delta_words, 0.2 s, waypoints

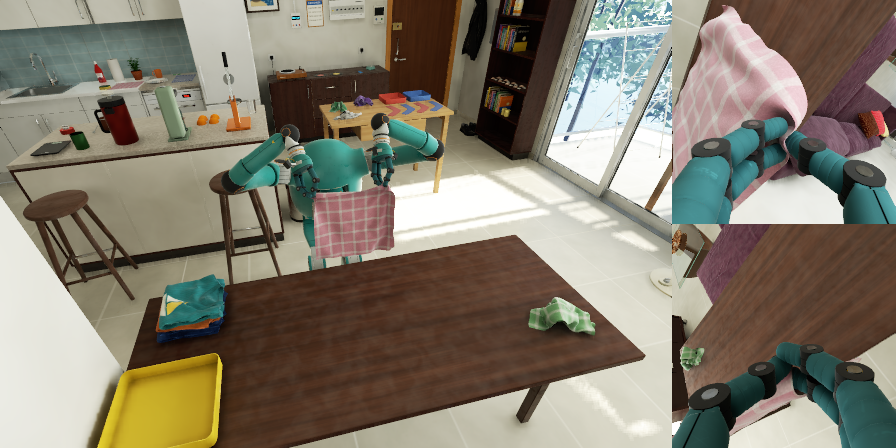R -113 616 1064, 32 73 -60, -79 56 25, 0, tips 0 -3 144, 12 2 146, -12 7 146. L 147 615 1121, 0 74 -67, 62 -53 -58, 0, tips 0 8 146, 12 -5 147, -12 -5 146. Base. Camera 959, -3 58 82, 100 5 0

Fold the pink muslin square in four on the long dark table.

R left 1 away 1t500509496i500494497m500492497 L right 0t500488495i500510496m500508496 B501500500
